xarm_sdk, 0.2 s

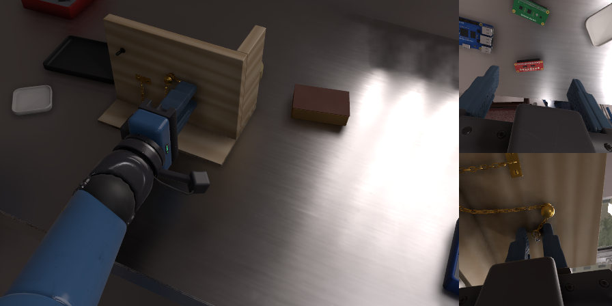R 664 -9 78, 100 9 0, 0 0 100, 22. L 515 383 132, 0 0 -100, 0 -100 0, 94. Base. Camera 224 -294 532, 61 28 -74, 47 -88 5
right.set_servo_cartesian([664.5, -8.9, 78.3, 89.8, -0.2, 95.0])
right.set_gripper_position(197)
left.set_servo_cartesian([515.2, 382.9, 131.5, 180.0, 0.0, 0.0])
left.set_gripper_position(850)
base.move(0.0, 0.0, 0.0)

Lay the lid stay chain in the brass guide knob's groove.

right.set_servo_cartesian([662.2, -8.9, 78.9, 89.8, -0.2, 94.9])
left.set_servo_cartesian([515.1, 382.9, 131.6, 180.0, 0.0, 0.0])
